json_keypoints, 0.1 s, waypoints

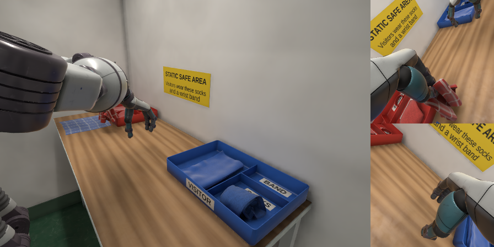R 588 -193 129, -1 0 -100, 97 26 -1, 79, tips 22 8 153, 30 107 154, 5 107 155. L 566 174 178, 1 0 -100, -74 67 -1, 0, tips 20 -45 154, 29 -62 155, 5 -59 153. Base. Camera 262 -967 477, 56 75 -36, 80 -59 1
{"right": {"points": [589.4, -193.5, 249.3, 540.3, -205.9, 129.9, 635.5, -180.6, 128.8], "thumb": [21.5, 8.2, 153.3], "index": [30.1, 107.1, 154.5], "middle": [5.4, 107.3, 154.8]}, "left": {"points": [565.4, 174.3, 297.6, 559.0, 181.0, 177.5, 573.8, 167.6, 177.7], "thumb": [20.4, -45.5, 153.7], "index": [28.7, -61.8, 154.6], "middle": [5.4, -58.7, 153.4]}, "base": [0.0, 0.0, 0.000]}

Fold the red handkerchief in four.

{"right": {"points": [588.4, -193.9, 248.6, 540.3, -205.6, 128.8, 635.2, -180.9, 128.4], "thumb": [21.6, 8.3, 153.4], "index": [30.0, 107.3, 154.5], "middle": [5.2, 106.5, 155.1]}, "left": {"points": [540.4, 226.6, 297.7, 532.9, 232.2, 177.6, 549.6, 221.1, 177.7], "thumb": [25.2, -79.3, 139.9], "index": [28.6, -39.3, 144.8], "middle": [6.6, -50.9, 148.9]}, "base": [0.0, 0.1, 0.000]}
